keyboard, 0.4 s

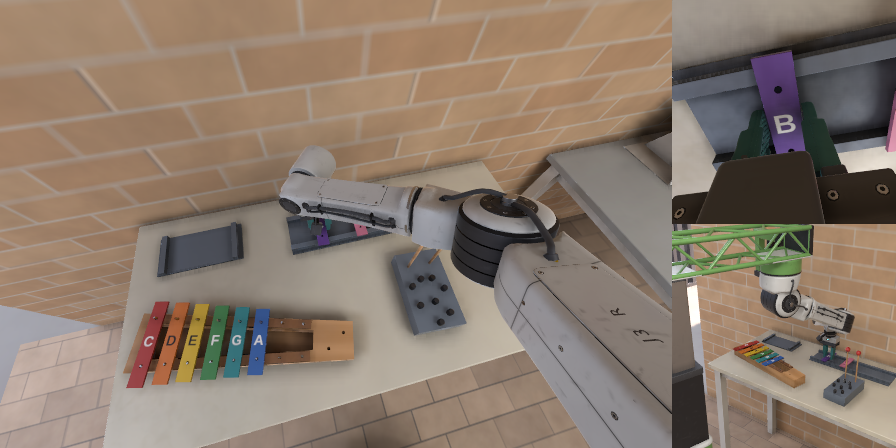R -45 614 357, 0 100 0, 98 0 22, 33. Base. Camera 1422, 0 86 51, 100 0 0

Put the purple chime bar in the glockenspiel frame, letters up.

> r7 s1 x33
